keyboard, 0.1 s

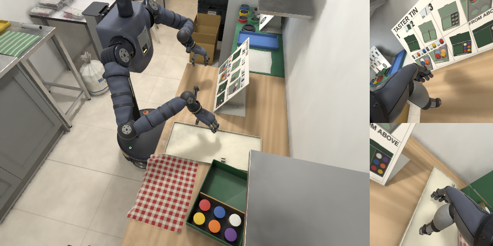R 115 935 671, -1 100 0, 96 1 -29, 87, tips 15 -4 125, 21 98 126, 4 98 126, -12 99 121, -28 99 105. L 95 873 1112, 0 100 0, -99 0 -11, 60, tips 15 -9 125, 21 -84 126, 4 -84 125, -12 -85 122, -27 -87 109. Base. Camera 1002, 0 81 59, 100 0 0

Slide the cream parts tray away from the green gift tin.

R> f9 x1 L> x1
